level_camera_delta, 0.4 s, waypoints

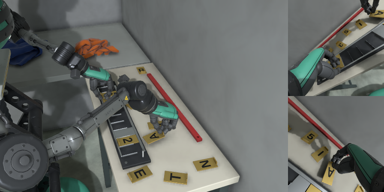R 57 575 638, 2 100 0, 89 -2 46, 0, tips 15 39 124, 24 52 125, 6 53 125, -10 40 61, -21 39 55. L -155 571 819, 4 100 3, -94 5 -34, 6, tips 14 -36 124, 23 -57 125, 6 -56 124, -10 -43 56, -22 -41 51. Camera 608, 0 57 82, 100 0 0

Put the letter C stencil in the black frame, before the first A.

R471467516499447501500t502517493i498491497m499492496r500501496l500501498 L541477521499552501505t501502500i500499500m500497501r500502508l501502506
